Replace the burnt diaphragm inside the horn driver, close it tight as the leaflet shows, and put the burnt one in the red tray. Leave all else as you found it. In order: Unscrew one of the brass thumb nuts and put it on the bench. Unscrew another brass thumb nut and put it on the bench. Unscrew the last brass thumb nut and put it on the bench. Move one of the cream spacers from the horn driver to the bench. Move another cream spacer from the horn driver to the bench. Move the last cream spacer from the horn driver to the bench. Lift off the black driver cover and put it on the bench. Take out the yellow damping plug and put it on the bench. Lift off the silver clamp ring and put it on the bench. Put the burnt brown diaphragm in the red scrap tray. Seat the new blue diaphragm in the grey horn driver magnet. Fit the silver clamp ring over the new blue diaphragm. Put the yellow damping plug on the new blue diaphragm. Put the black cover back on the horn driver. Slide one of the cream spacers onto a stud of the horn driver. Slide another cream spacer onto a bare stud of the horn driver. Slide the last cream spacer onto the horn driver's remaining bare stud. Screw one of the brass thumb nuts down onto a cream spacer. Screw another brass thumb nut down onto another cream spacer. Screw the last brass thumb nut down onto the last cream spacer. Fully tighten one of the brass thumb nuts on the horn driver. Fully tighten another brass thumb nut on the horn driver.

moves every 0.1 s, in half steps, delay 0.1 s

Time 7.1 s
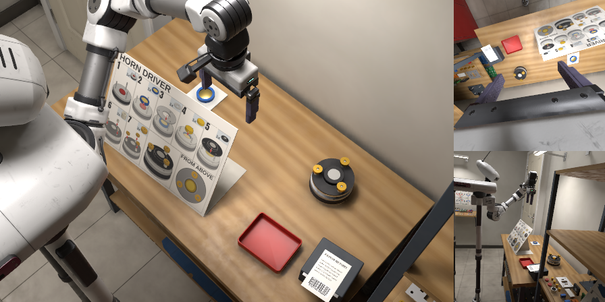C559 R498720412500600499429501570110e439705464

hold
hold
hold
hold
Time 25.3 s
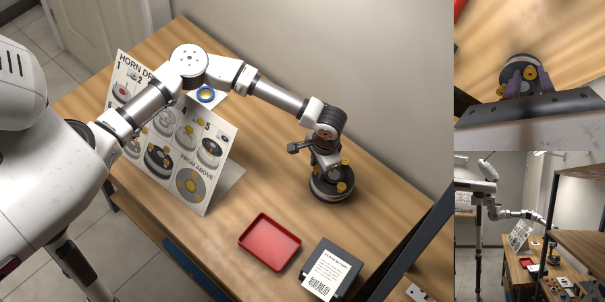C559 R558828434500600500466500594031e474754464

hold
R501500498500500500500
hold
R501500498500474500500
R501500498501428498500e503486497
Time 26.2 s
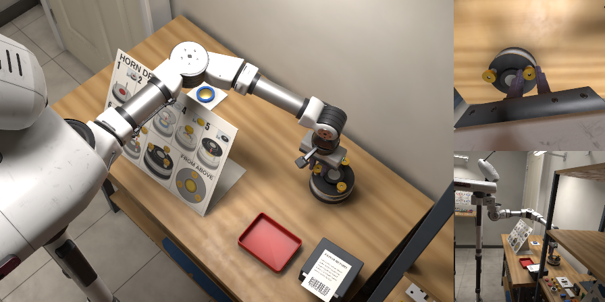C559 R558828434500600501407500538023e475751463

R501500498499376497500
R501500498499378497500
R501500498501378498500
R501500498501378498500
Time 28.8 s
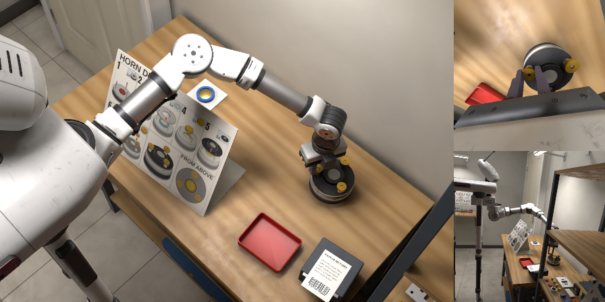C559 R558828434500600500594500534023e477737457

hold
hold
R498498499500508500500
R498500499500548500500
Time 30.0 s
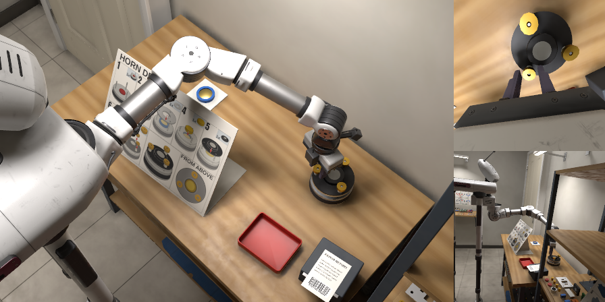C559 R558828434500600500542500409033e476744461

R500500500499624502500
R500500500499622502500
R500500500499622502500
R500500500500622500500
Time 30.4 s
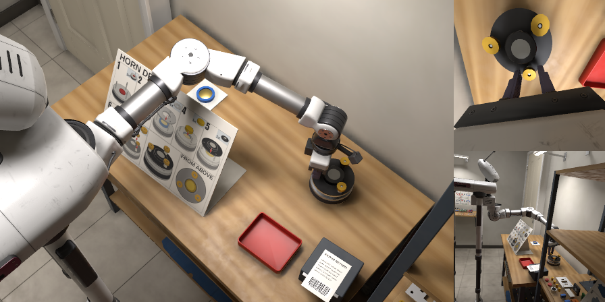C559 R558828434500600500449500414033e475748462

R500500500499622502500
R498502499499622502500
R501500498499624502500
R500500500500624500500
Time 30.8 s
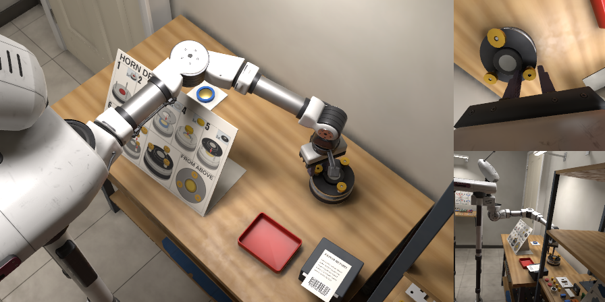C559 R558828434500600500402500482033e475751463

R500500500500622500500
R500500500499622502500
R500500500501622503500
R500500500501622503500
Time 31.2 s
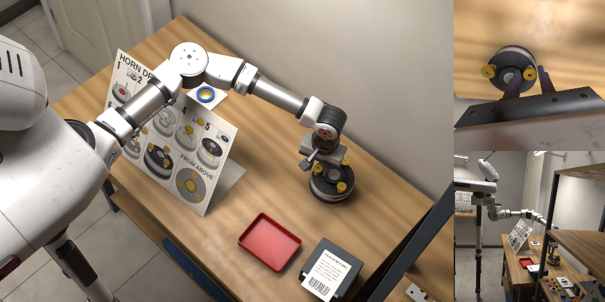C559 R558828434500600500416500554033e474752464

R500500500500616500487
R500500500500576500500
R500500500500532500500
hold
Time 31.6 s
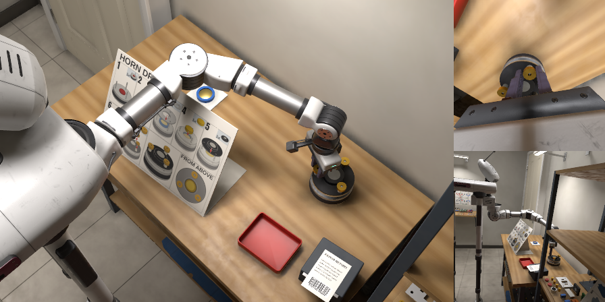C559 R558828434500600500467500594023e474754464

R501500498500492500500
R501500498500450500500
R501500498500408500500
R501500498501382498500e501482496
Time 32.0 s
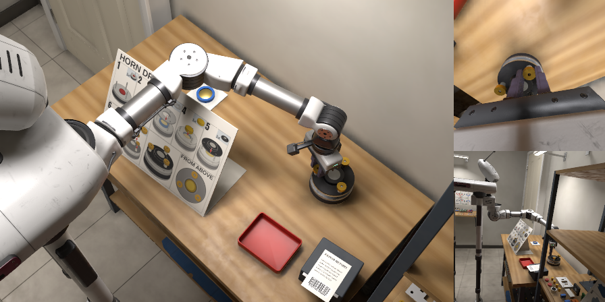C559 R558828434500600500439500580023e475753464

R501500498501378498500
R501500498499376497500
R501500498499378497500
R501500498499378497500
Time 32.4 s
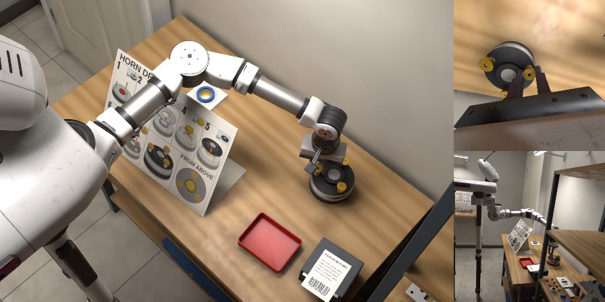C559 R558828434500600500400500506023e475750463

R501500498501378498500
R501500498501376498500
R501500498501376498500
R503500499499378497500
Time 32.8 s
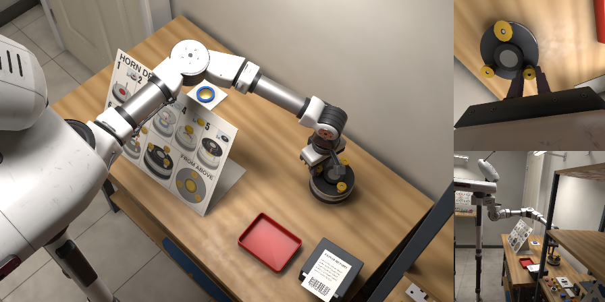C559 R558828434499600500430500429023e475748462

R503500499501378498500
R503500499501378496500
R503500499501376496500
R502500501501376496500
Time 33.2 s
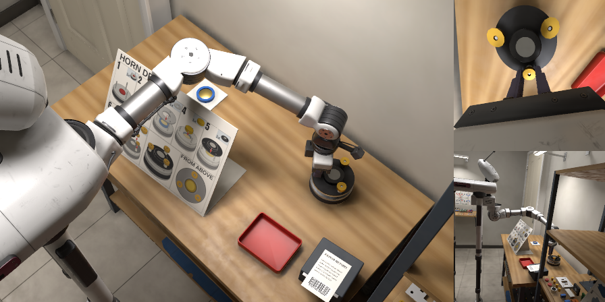C559 R558828434500600500508500400023e476745461

R502500501501378498500
R502500501501378498500
R503500499501378498500
R502500501501376498500e504474489
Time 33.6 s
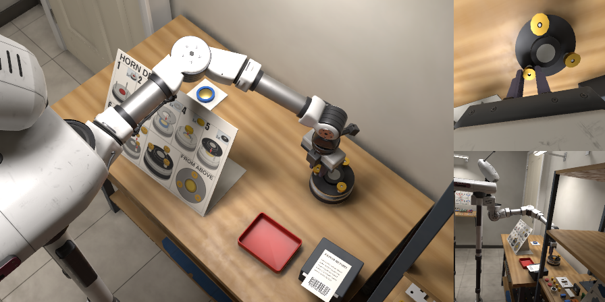C559 R558828434499600500580501440023e476742460

R502500501501376498500
R502500501501378498500
R502498501501386496500
R502498501501424498500
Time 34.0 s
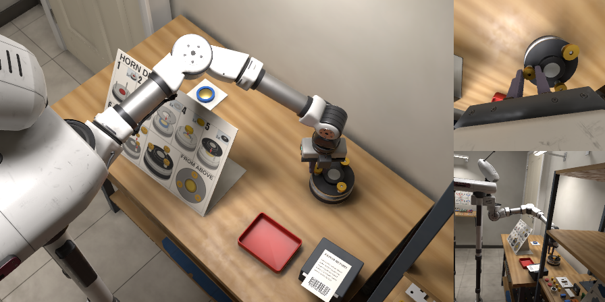C559 R558828434499600500598501520023e477738458

R502498501501468498500
hold
hold
R502500501500500500510
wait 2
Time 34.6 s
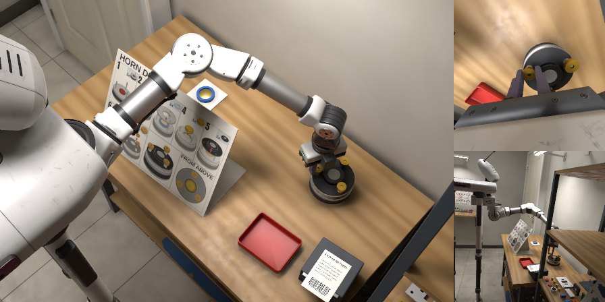C559 R558828434500600500594501534023e477737457

hold
R500500500500510500500
R498500499500548500500
R498500499500592500500
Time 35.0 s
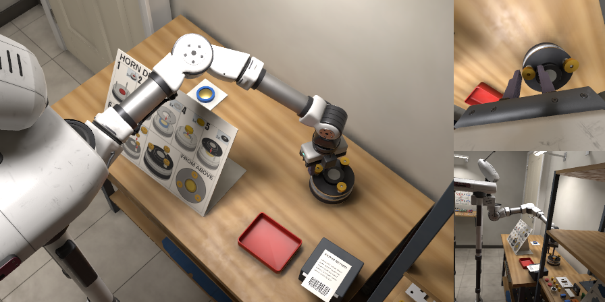C559 R558828434500600500596500529033e477738458

R500500500500616500500
R500500500499622502500
R500500500501622503500
R500500500502622501500
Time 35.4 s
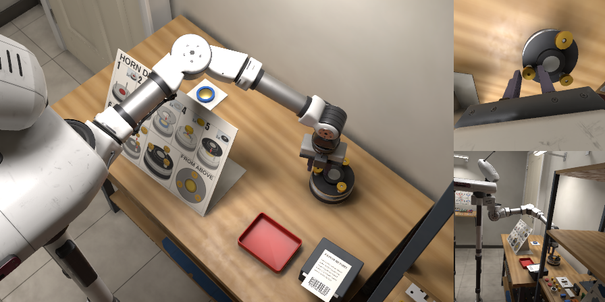C559 R558828434500600500588500452033e476741460

R500502500500622500500
R500500500499624502500
R500500500499624502500
R500500500499622502500
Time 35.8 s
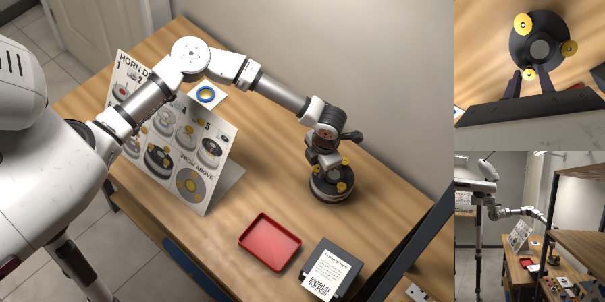C559 R558828434500600500521500402033e476745461

R500500500499622502500
R500502500499622502500
R500502500500622500500
R500500500500622500500
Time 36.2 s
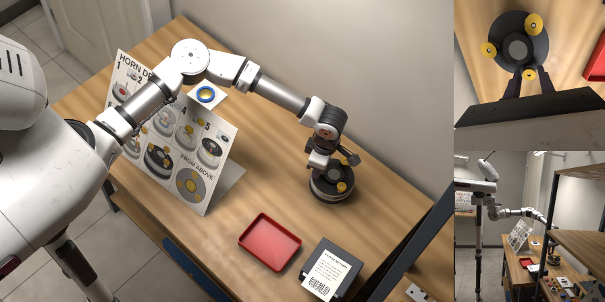C559 R558828434500600500440500420033e475748462

R498500499499624502500
R500500500499624502500
R500500500499622502500
R500500500502622501500
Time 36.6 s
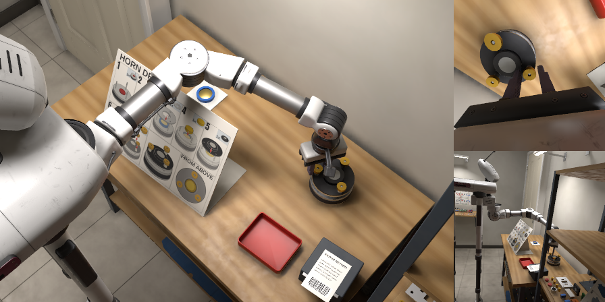C559 R558828434500600500402500483033e475750463

R500500500502622501500
R501500498499622502500
R500500500499622502500
R500500500499616502487
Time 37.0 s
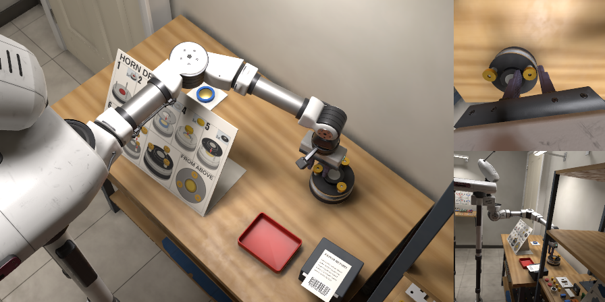C559 R558828434500600500429500571033e475753464

R500500500500576500500
R500500500500532500500
hold
R501500498
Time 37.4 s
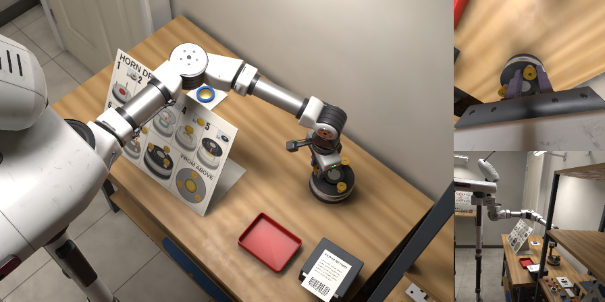C559 R558828434500600500467500594023e474754464

hold
R501500498500492500500
R501500498500452500500
R501500498500408500500
R501500498501382498500
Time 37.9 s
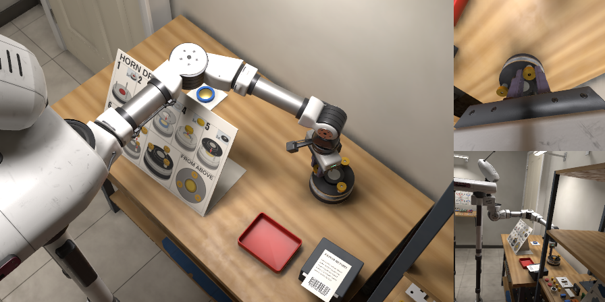C559 R558828434500600500448500585023e475753464

R501500498501378498500
R501500498501376498500
R501500498499376497500
R501500498499376497500e501480496
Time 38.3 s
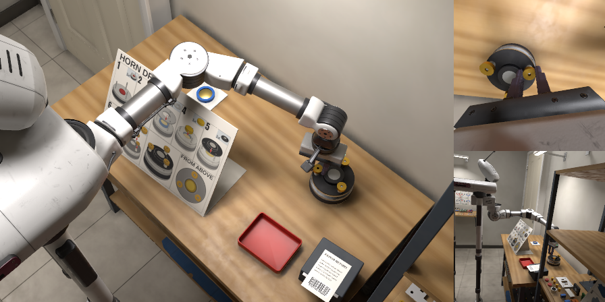C559 R558828434500600501402500517023e475751463

R501500498499376497500
R501500498501378498500
R501500498501378498500
R503500499501378498500
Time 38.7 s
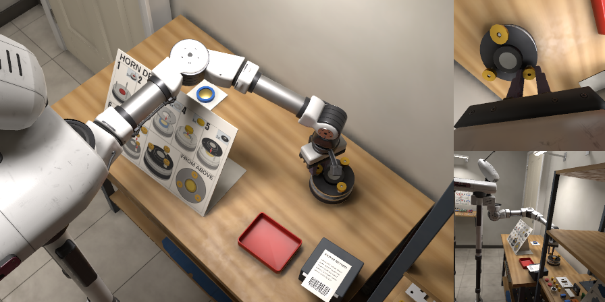C559 R558828434500600500422500437023e475748462

R503500499501376498500
R503500499501376498500
R503500499501378496500
R502500501501378496500
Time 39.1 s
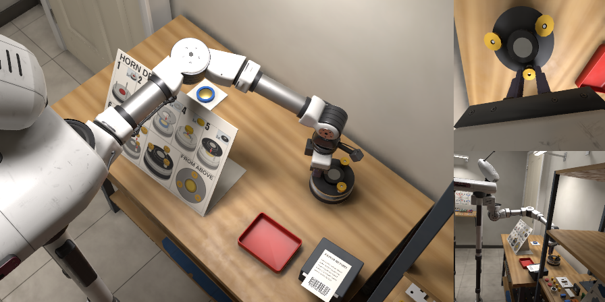C559 R558828434499600500497500400023e476745461

R502500501501378496500
R502500501501376498500
R502500501501376498500
R502500501501378498500
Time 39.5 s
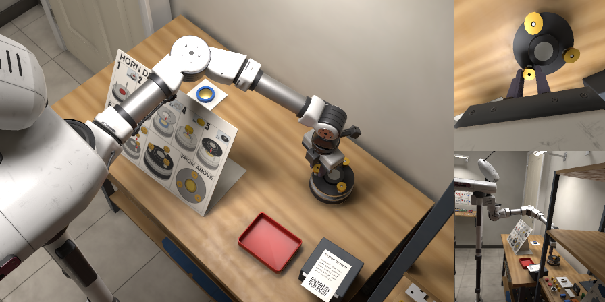C559 R558828434500600500574500432023e476742460

R502500501501378498500
R502500501501378498500
R502498501501384498500
R502498501501424498500
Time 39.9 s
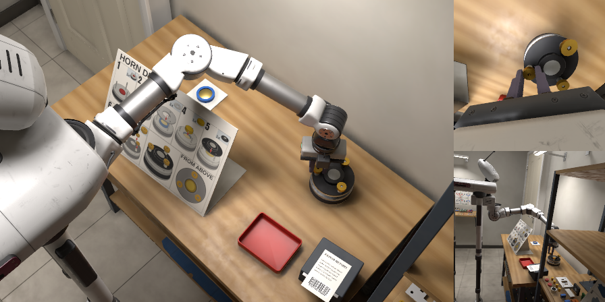C559 R558828434499600500599501511023e477738458

R502498501501468498500
hold
hold
R502500501501502498509
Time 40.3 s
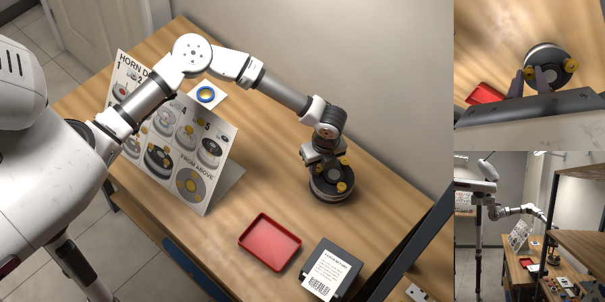C559 R558828434500600500594500534023e477738458

hold
hold
hold
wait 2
R498500499500508500500
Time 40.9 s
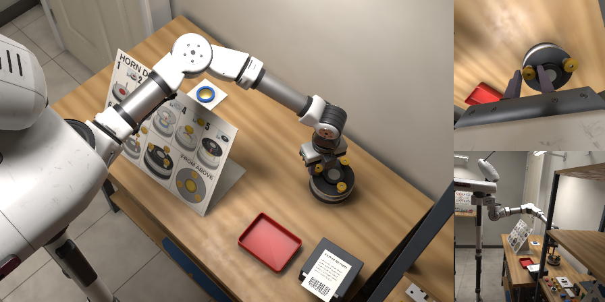C559 R558828434500600500594500533032e477737458

R498500499499544502500
R500500500499584502500
R500500500500606500500
R500500500500612500500
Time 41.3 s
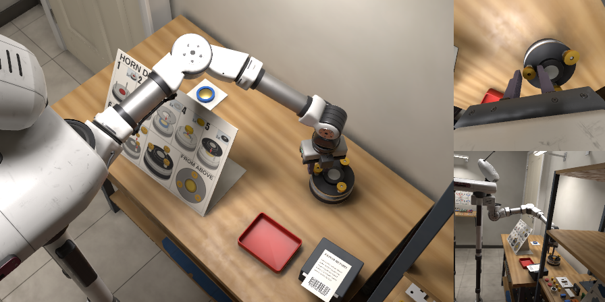C559 R558828434500600500600500505032e477739459

R500500500502612501500
R500502500501612503500
R500500500499612502500
R500500500499612502500
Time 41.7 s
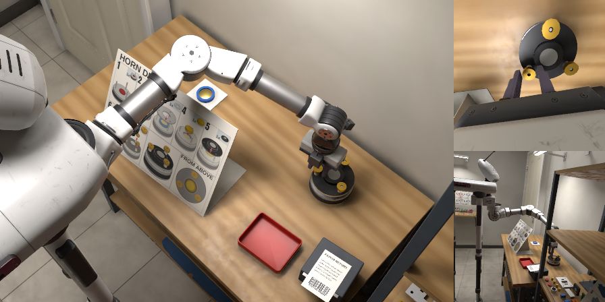C559 R558828434500600500568500427032e476743461

R500500500500612500500
R500500500500612500500
R500500500499612502500
R500500500499612502500
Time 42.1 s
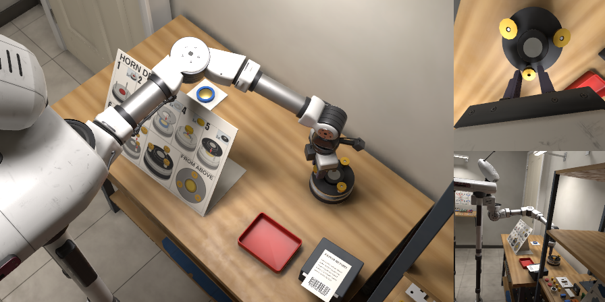C559 R558828434500600500496500400032e475746462

R500502500499612502500
R500500500500612500500
R500500500500614500500
R500500500500606500488
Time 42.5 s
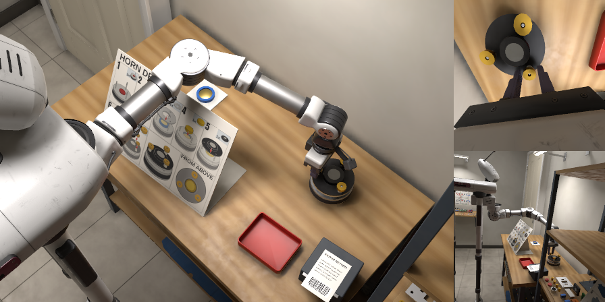C559 R558828434500600500427500432032e475749463

R500500500499568502500
R500500500501528503500
hold
R500500500501500498500
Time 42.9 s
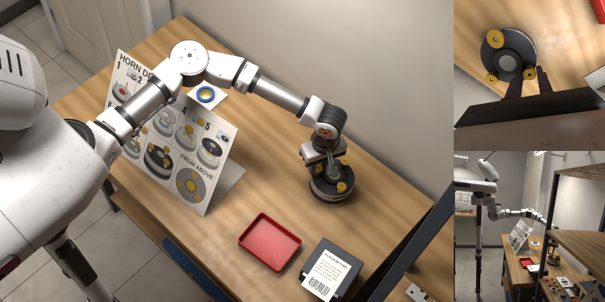C559 R558828434500600500406500467023e475750463

hold
R500500500500492500500
R500500500500452500500
R500500500501406498500
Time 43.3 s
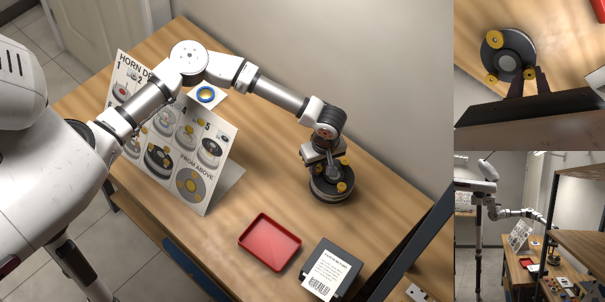C559 R558828434500600500407500463023e475750463

R500500500501380498500
R500500500501374498500e504480493
R500500500501374498500
R500500500501374498500
